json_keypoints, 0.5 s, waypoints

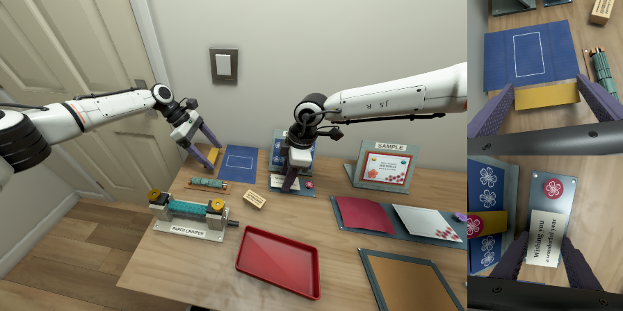R 480 -164 27, 0 0 -100, -99 15 0, 54. L 573 84 49, -9 -57 -82, -99 16 0, 103. Base. Head 1 44. Camera 152 2 454, 72 2 -69, 2 -100 0
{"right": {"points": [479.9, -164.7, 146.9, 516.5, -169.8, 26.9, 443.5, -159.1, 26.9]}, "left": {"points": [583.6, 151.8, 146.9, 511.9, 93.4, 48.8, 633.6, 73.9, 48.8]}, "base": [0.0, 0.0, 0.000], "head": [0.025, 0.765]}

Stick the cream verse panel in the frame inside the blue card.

{"right": {"points": [493.7, -110.6, 178.5, 529.9, -115.5, 58.5, 458.0, -104.9, 58.4]}, "left": {"points": [583.6, 151.9, 146.9, 514.5, 93.0, 48.7, 631.0, 74.3, 48.8]}, "base": [-0.1, 0.0, 0.000], "head": [0.023, 0.765]}
